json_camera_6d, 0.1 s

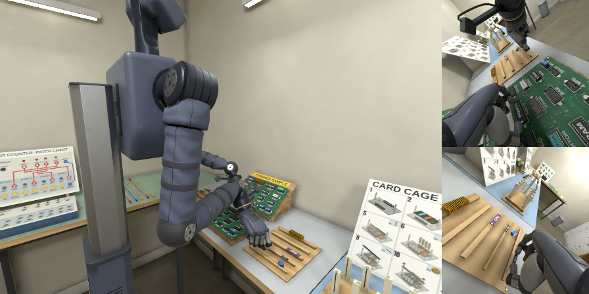R 131 358 709, 0 98 18, 61 14 -78, 11, tips 18 28 107, 17 64 108, 6 45 63, -10 43 56, -22 42 51. L 104 317 944, 0 98 18, -61 -14 78, 25, tips 16 -19 107, 16 -75 107, 6 -43 74, -10 -40 66, -21 -39 60. Base. Camera 506, 0 -98 -18
{"right": {"position": [0.131, 0.358, 0.709], "rotation": [0.790, -0.114, 0.602, 0.613, 0.139, -0.778], "gripper": 0.011, "thumb": [0.018, 0.028, 0.107], "index": [0.017, 0.064, 0.108], "middle": [0.006, 0.045, 0.063], "ring": [-0.010, 0.043, 0.056], "little": [-0.022, 0.042, 0.051]}, "left": {"position": [0.104, 0.317, 0.944], "rotation": [-0.789, 0.112, -0.605, -0.615, -0.139, 0.776], "gripper": 0.025, "thumb": [0.016, -0.019, 0.107], "index": [0.016, -0.075, 0.107], "middle": [0.006, -0.043, 0.074], "ring": [-0.010, -0.040, 0.066], "little": [-0.021, -0.039, 0.060]}, "base": [0.000, 0.000, 0.000]}

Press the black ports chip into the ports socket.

{"right": {"position": [0.131, 0.356, 0.708], "rotation": [0.743, -0.123, 0.658, 0.669, 0.131, -0.731], "gripper": 0.000, "thumb": [0.018, 0.033, 0.104], "index": [0.019, 0.057, 0.105], "middle": [0.006, 0.044, 0.063], "ring": [-0.010, 0.043, 0.056], "little": [-0.022, 0.042, 0.051]}, "left": {"position": [0.099, 0.315, 0.946], "rotation": [-0.740, 0.122, -0.661, -0.673, -0.130, 0.729], "gripper": 0.019, "thumb": [0.016, -0.023, 0.107], "index": [0.017, -0.070, 0.108], "middle": [0.006, -0.043, 0.073], "ring": [-0.010, -0.040, 0.066], "little": [-0.021, -0.039, 0.060]}, "base": [0.000, 0.000, 0.000]}
